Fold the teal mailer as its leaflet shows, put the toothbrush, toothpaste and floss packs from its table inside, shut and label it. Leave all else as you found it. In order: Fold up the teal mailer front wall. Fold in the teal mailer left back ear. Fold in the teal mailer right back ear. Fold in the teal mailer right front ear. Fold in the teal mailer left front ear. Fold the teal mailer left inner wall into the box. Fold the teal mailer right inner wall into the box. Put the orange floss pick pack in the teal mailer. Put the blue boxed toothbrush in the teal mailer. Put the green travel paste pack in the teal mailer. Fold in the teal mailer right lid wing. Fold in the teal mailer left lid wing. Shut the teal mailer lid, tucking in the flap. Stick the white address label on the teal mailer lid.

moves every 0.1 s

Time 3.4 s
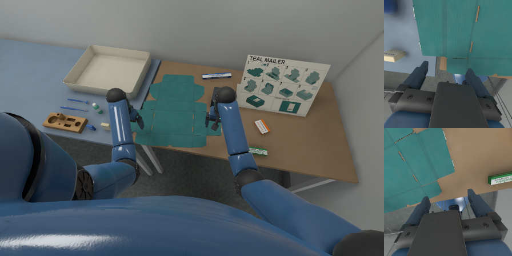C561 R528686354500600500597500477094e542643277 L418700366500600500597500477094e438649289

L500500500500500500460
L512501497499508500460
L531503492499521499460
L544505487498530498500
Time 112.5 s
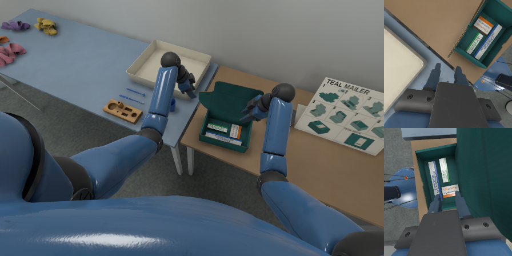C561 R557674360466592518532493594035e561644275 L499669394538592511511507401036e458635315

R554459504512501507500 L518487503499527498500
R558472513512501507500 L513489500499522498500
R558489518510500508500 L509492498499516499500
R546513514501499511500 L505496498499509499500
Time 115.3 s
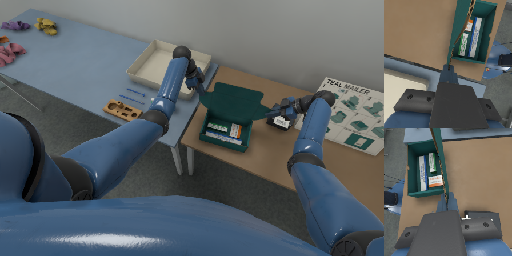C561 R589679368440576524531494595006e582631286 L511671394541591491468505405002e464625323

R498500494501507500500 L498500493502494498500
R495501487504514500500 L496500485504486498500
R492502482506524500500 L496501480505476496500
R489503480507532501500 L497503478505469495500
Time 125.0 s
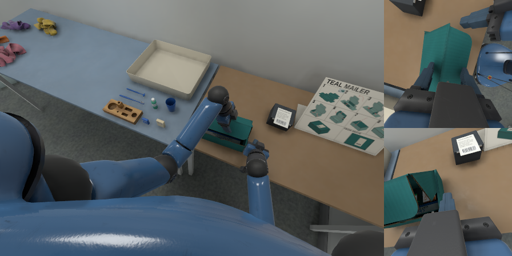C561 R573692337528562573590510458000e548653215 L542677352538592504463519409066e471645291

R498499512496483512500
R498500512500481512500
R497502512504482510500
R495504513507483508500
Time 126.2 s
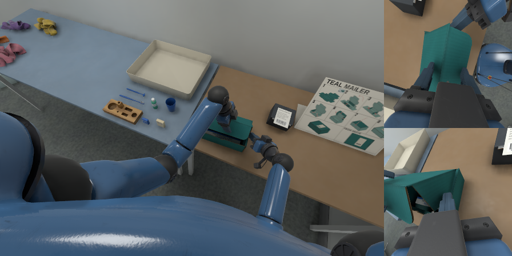C561 R570696348479556580595532503000e547654229 L542677353538592504463519409066e471645291

R500513500 L500507501512500495500
R500511500 L500512500522500491491
R499509498 L499515498526500490500
L499515499526500490496
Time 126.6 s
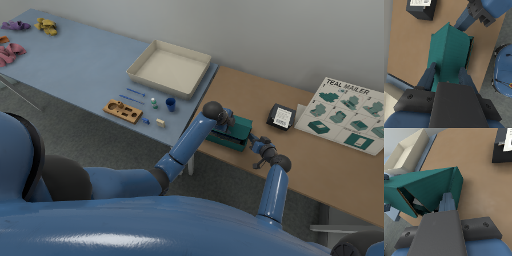C561 R570699348479555581595532503000e548655230 L542680353546585523466542416057e462651279

R498508499 L500514501524500491500
R498508499498499500500 L500513502521500492500
L501512502516500493497
L500511500511500496500
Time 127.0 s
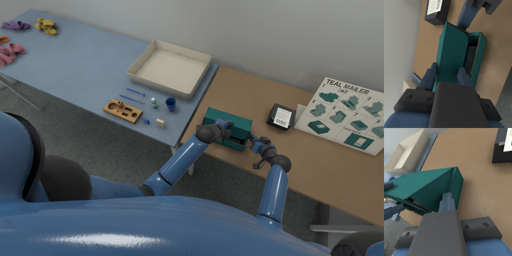C561 R571699349479554582595532503000e548655231 L542686353558564551475573437053e452654267

L499511498506500498500
L498512496
L498513495
L498513494
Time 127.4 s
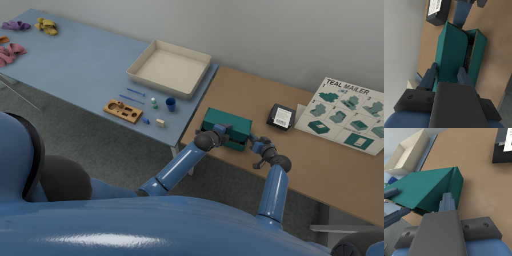C561 R571699349479554582595532503000e548655231 L541690351559560554476577441053e449654264

L496507490
L494503485499500500505
L494510486498500501500
L496520489496500502509
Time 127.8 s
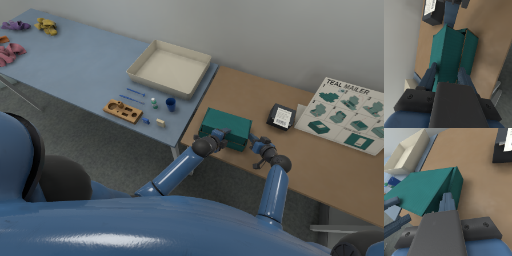C561 R571699349479554581595532503000e548655230 L539693345559561554476576440058e446655260

L498525493495500502500
L498525495495500502500
L499520498496500501500
L500515500497500501500
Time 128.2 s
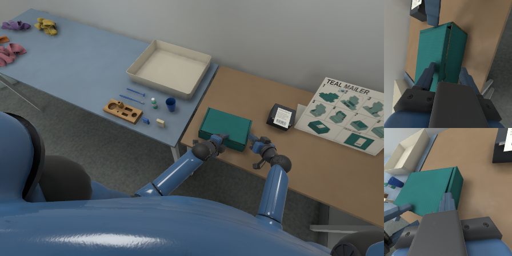C561 R571699349479554581595532503000e548655230 L538703343557565550474572435062e446655261

L500510501
L501507501
hold
hold
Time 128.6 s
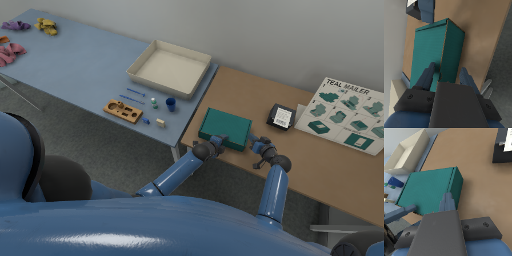C561 R571699349479554581595532503000e548655230 L538706343557566549474571435062e447655261

R498499499 L499495500
R497490500498499500500 L498486498499499500500
R498477501 L497474493500499500500
R501471501500501501530 L496469489
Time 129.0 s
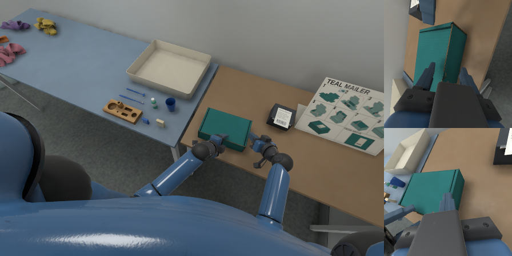C561 R570694348478555580594533504000e547654229 L537700340556567549474571434062e444655258

R512484506501512507500 L497479492
R525500514504525513500 L499493497
R532509517506531517500
R534511517508532518500
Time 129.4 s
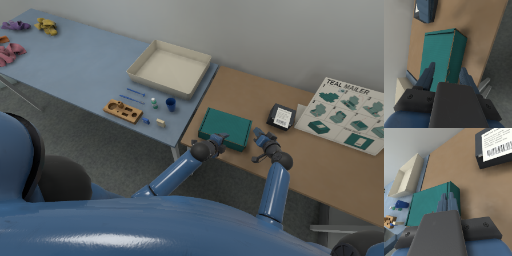C561 R577691353492550586587545482006e548655230 L536695339556566549474571434062e443655258

R533511514510531517500
R531509511512529517500
R527507507512523515500
R521505504511517511500
